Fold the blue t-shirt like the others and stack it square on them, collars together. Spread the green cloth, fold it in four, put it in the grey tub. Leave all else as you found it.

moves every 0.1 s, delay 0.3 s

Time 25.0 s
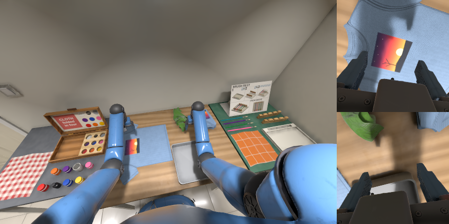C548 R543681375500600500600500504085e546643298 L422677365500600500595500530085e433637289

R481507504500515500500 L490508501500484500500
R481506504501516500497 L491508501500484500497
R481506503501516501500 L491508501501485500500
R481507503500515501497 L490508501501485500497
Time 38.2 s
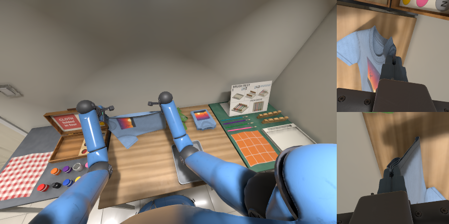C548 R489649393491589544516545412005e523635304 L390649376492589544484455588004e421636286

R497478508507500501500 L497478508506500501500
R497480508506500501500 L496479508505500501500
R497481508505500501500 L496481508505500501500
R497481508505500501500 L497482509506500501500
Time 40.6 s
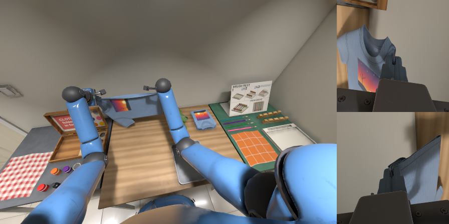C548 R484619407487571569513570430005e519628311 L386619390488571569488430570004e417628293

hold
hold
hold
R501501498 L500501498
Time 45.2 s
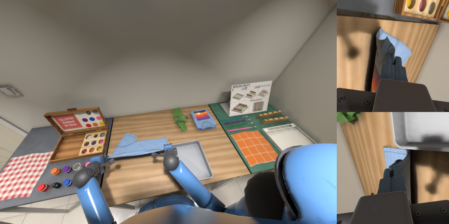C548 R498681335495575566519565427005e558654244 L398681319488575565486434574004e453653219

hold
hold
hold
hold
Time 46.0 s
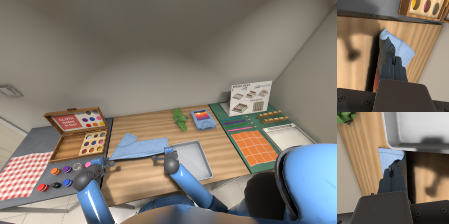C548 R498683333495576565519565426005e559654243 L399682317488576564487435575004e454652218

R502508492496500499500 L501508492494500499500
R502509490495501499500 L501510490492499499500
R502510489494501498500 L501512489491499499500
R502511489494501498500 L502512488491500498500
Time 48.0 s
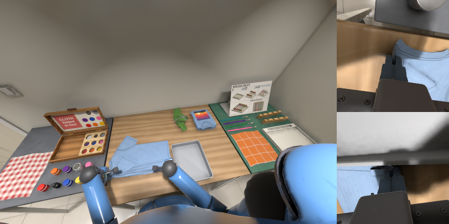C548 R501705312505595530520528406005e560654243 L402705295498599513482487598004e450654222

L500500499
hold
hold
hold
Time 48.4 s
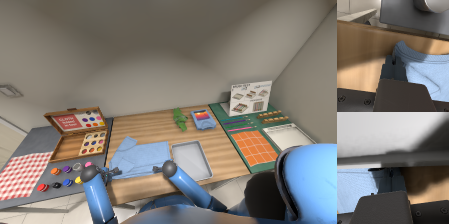C548 R502706310505596528520526406005e560654243 L403707294498600509482491598004e449654223

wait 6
R501500500499500499510 L500500500500500500510
R501500500499500499509 L500500500500500500509
R500500500
hold
hold
hold
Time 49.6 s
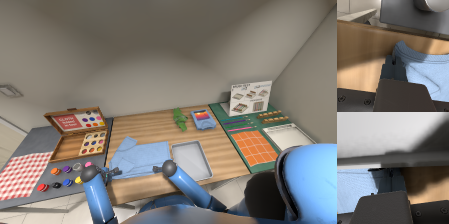C548 R502706310506596527520525405005e559654243 L403707294499600509482491598004e449654223

hold
hold
R500500500500500500509 L500499500500500500509
hold
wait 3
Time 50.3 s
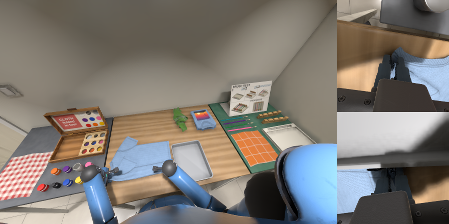C548 R502706310506596527520525405014e559654243 L403707294498600509482491598013e449654223

hold
R500500500500500500508 L500500499500500500509
hold
L500500500
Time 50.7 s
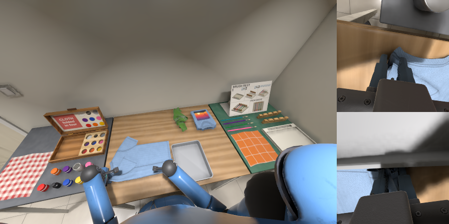C548 R502706310506596527520525405023e559654243 L402706294498600509482491598022e449654223

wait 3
R500498499 L500499500
R500497499 L500497500
R500495499 L500494499499500500500
R500491498 L500491499
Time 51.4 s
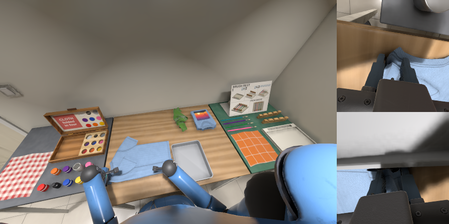C548 R502706310506596527520525405031e559654243 L402707293498600509482491598031e449654223

R501487497 L500488499
R501484496 L500484498
R501482495 L500481498
R501479495 L501479498499500500500
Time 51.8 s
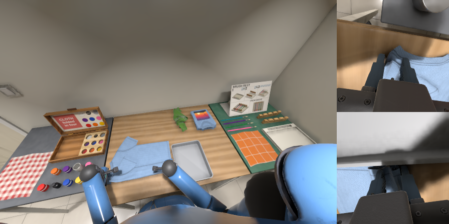C548 R502704310506596527520525405031e560654243 L402704293498600508482492598031e449654224

R500483496 L501483499
R500492498 L500492500
hold
hold
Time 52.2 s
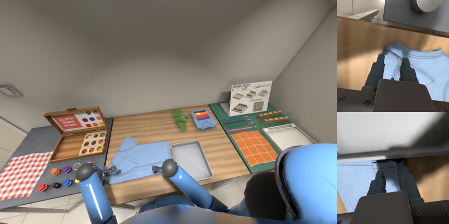C548 R502696308506596527520525405031e560653243 L403696292498600507482493598031e448654224

hold
hold
R499500500
hold
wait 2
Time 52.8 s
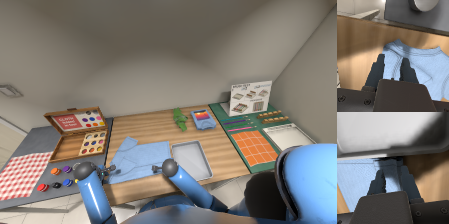C548 R502694307506596527520525405031e560654243 L403694292498600507482493598031e448654225

R499499503 L500499504
R499498506 L501498509
R498498511499500501500 L502497517
R496498516498500501500 L503496525499500499500
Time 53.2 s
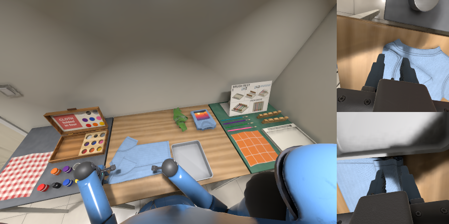C548 R502694307506596527520525405031e560654243 L403694293498600507482493598031e448654225

R496498519497501501500 L504495531
R495497521497501501500 L504495535
R495498522497500500500 L504496535499500500500
R496498522497500501500 L505497534
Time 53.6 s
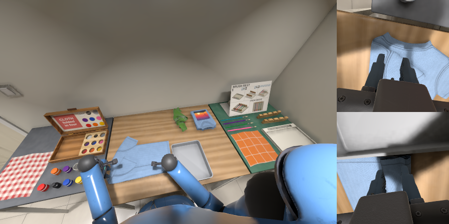C547 R501693313505597525520523405031e556654246 L404693302499600506482494598031e444655230

R496499521497500501500 L505498534500500499500
R496499521497500501500 L504498533500500499500
R496499520497500501500 L504498532
R496500520497501501500 L504499532499500500500
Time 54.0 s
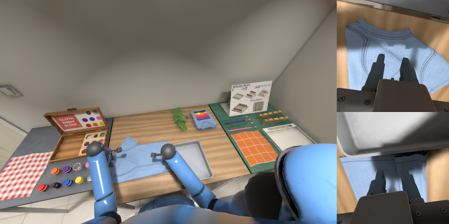C548 R499692323503598520519519404031e548655252 L406691317499600505482495598031e438655242

R496500520497501501500 L504500531
R497500520497500500500 L504501530
R497502520497500500500 L504502529500500499500
R497503519497500501500 L503503529
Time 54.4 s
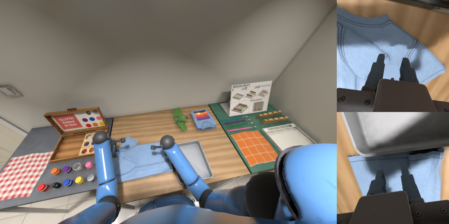C548 R497692332502599515518514403031e542655260 L408691331500600503482497598031e434652255

R497504519497500501500 L503504529499501500500
R497505519497500500500 L504505528
R497506518497500500500 L504506527500500500500
R498506518497500501500 L503508527
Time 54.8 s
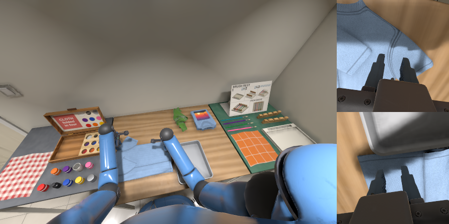C548 R496693341501600510518509402031e537653268 L409692344500600502482498598031e432649266

R498507518498500501500 L503508526500500500500
R497508518498500501500 L504509525
R497508515497500501500 L503509523500500500500
R498506513 L502507519
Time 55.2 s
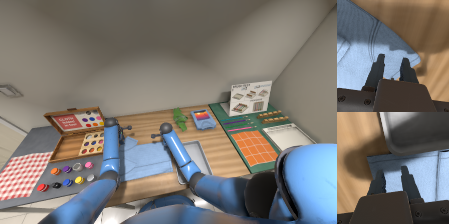C548 R495696349501600505518505402031e534651277 L411696357500600501482499598031e430643277

R499504509499500500500 L502505513500500500500
R500503505499500500500 L501503507
hold
hold
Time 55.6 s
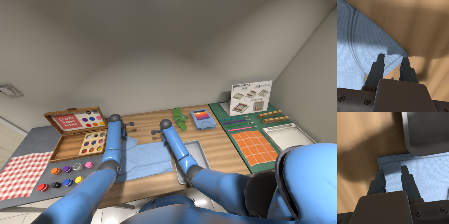C548 R494700355500600501518501402031e531648284 L412699366500600500482500598031e430637287

hold
L501500500
hold
R500502500 L500502500
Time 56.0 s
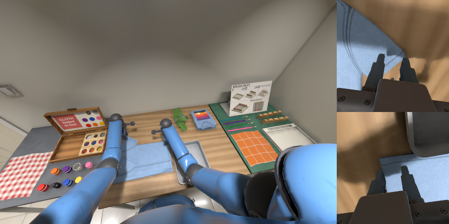C548 R494700357500600501518501402031e531647286 L412700367500600500482500598031e429636289

R500504500 L500503500
R500506499 L500506499
R499508499 L500508499
R499509500 L500510498
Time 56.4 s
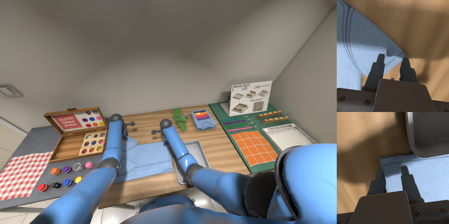C548 R494701356500600501518501402031e531647285 L412701367500600500482500598031e429636289

R500509500 L500510499
R500510499499500500500 L501510499499500500500
R500510499 L501509499
R500507500 L500507500
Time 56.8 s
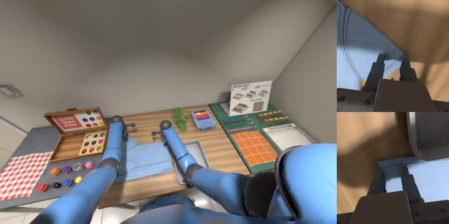C548 R493705356500600501518501402031e531647285 L412705367500600500482500598031e429635289

R500504500 L500504500
hold
L500500500
hold
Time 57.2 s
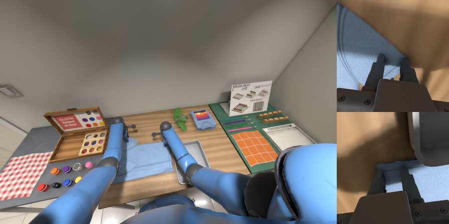C548 R493708356500600500518500402031e530647286 L413708367500600499482501598031e429635290

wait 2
R500501500 L500501499
R500502500 L500502499
L500503500
R500501500 L500503500
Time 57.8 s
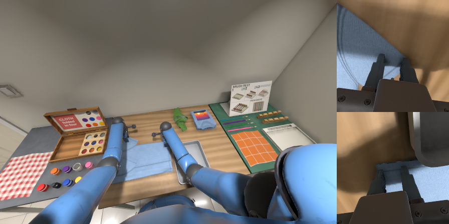C548 R493709356500600500518500402031e530647286 L413709367500600499482501598031e429635290

R500502500
R500502500
hold
R500503500500500500494 L500504499500500500494
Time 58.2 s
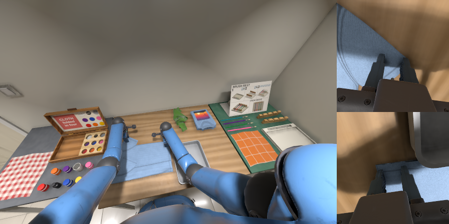C547 R493709357500600500518500402031e530647286 L413709367500600500482500598031e429634291

R500503499
R500503498500500500490 L500503498499500500490
R500503498500500500490 L501503498499500500490
R500503498499500500490 L501504498500500500496
R501503498499500500497 L501504497
R501503497500500500492 L501504496499500500492
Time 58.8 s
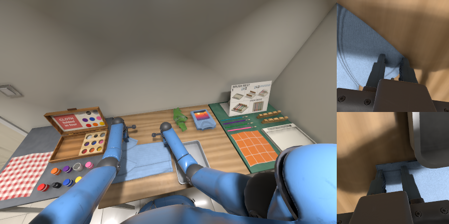C547 R493709357500600500518500402031e530647286 L412709367500600500482500598022e429635291

hold
R500503498500500500497 L500504497499500499497
R500503498
R501503497499500500497 L501505497500500500497
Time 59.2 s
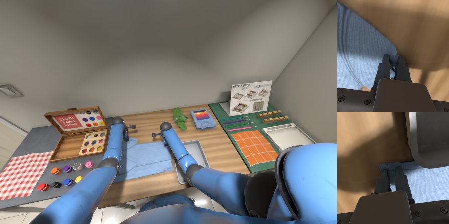C547 R493709356500600500518500402014e531648285 L413709366500600500482500598013e429635290

L501505496
R501503498500500500497 L501505496499500500497
R500503497 L501505496
R500503497499500499500 L501504496
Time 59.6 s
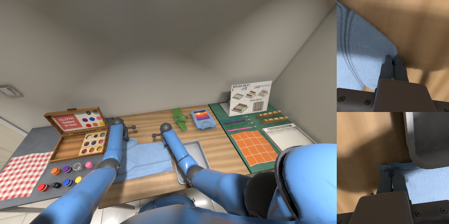C547 R493709355500600500518500402007e531648284 L413709366501600500482500598006e429636289

R501503497
L500505497
hold
hold
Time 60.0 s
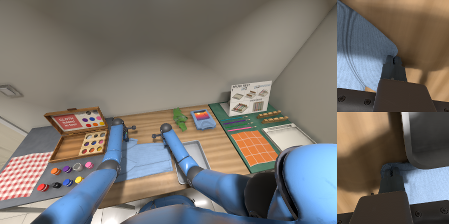C547 R493709354500600500518500402002e531648284 L413709365500600500482500598002e430637288

L500505497
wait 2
R501501498500500500509 L500502497499500500510
R501498498500500500521 L500500497499500500521
R500495499 L500497498
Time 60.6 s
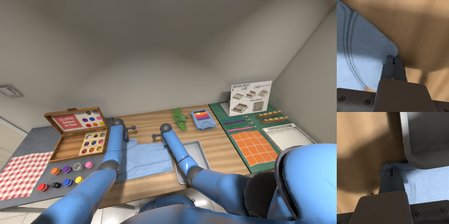C547 R494709354500600500518500402002e531648284 L413709365501600500482500598002e430637288

R500494500500500500531 L501495499500499500531
R500495499 L501495498
R501497498499500500515 L501496497500500500529
R501498497 L501498495
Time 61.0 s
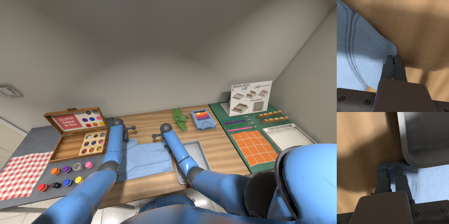C548 R494708353500600500518500402021e532649282 L413708363501600500482500598006e430637287

R500499497500500500509 L501499495499500500510
R500500497 L500500495
R501500498 L500499497
L500499498
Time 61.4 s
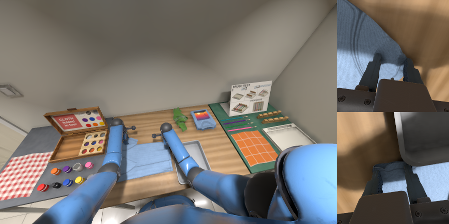C548 R494707352500600499518499402050e532649282 L414707362501600500482500598049e430639285

hold
hold
hold
R500501499 L501502499500500501500
R500503499 L502504498
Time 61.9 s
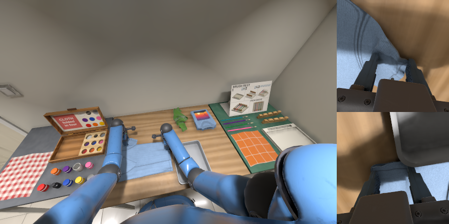C548 R494707352500600500518500402052e532649281 L414707361501600499482501598052e430639284

R500505499 L502504498501501500500
R500505499 L501504498
hold
hold
hold
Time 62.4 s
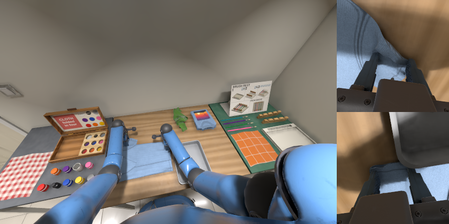C548 R494708351500600500518500402052e532649281 L414708360500600500482500598052e431640283

R500501499 L501501500
L501502500
R500502500 L500502500
L500503500
R500501500
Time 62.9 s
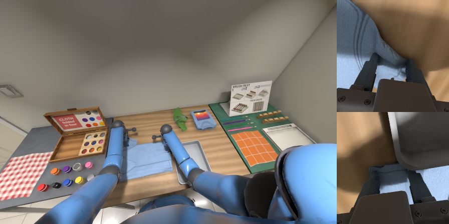C548 R494709351500600500518500402052e532649281 L414709360500600500482500598052e431640283

R500502500
R500503500
hold
R500503500500500500493 L500503500500500501493
hold
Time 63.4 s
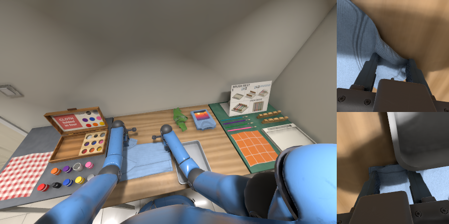C547 R494709351500600500518500402052e532649281 L414709361500600500482500598052e431640283

hold
R500503500500500500504 L500503500500500500504
L500503500500500500510
R500502500 L500504500
R500502500499500500495 L500504500500500500496
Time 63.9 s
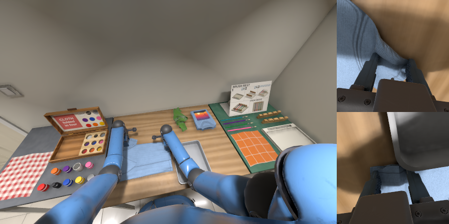C547 R494709352500600500518500402045e532649282 L414709361499600500482500598047e431640284

R500503500
R500503500500500500500
L500503499
hold
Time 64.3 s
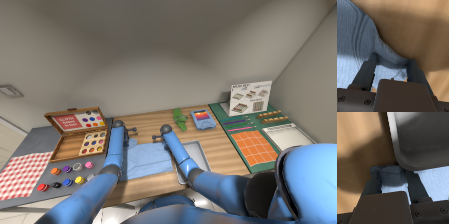C547 R494709351500600500518500402046e532649282 L414709361499600500482500598056e431640284

hold
R500503500500500500495 L499503500500500500495
L499504500
hold
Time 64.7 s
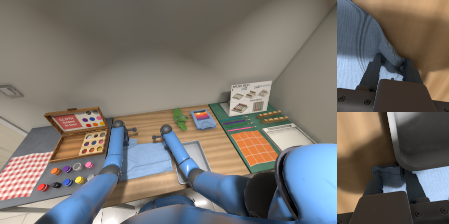C547 R494709352500600500518500402041e532649282 L414709361499600500482500598041e431640284

hold
R500503500499500500496 L499503500500500500495
hold
L500504500
hold
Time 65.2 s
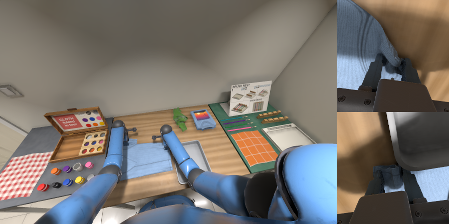C547 R494709352500600500518500402036e532649281 L414709361499600500482500598037e431640284

R500503501500500500494 L499504500500500500495
hold
hold
R500503500
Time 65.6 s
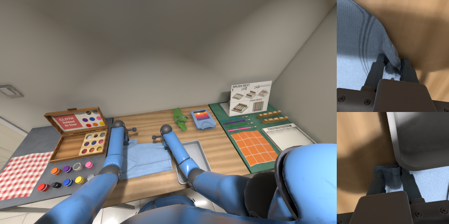C547 R494709352500600500518500402027e532649282 L414709361499600500482500598028e431640284

R500503500500500500496 L500504500500500500495
hold
hold
hold
R500503501500500500494 L499505500500500500494
